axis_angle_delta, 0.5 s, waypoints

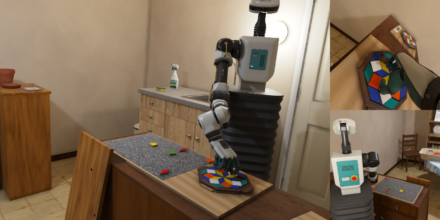R 569 -162 35, 0 0 -100, 64 77 0, 25, tips 16 19 108, 17 74 108, 7 44 66, -10 41 58, -22 40 52. Base. Camera 1597 -288 496, -97 -13 -21, -15 99 7

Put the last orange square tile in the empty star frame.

position: -11.6 -5.1 0.8; rotation: -0.03 0.01 -1.00 10.0; gripper: 2.7; thumb: 0.0 -0.2 -0.1; index: -0.1 0.1 0.0; middle: 0.0 -0.1 0.7; ring: 0.0 -0.1 0.7; little: 0.0 -0.1 0.7
base: 0.0 0.0 0.0
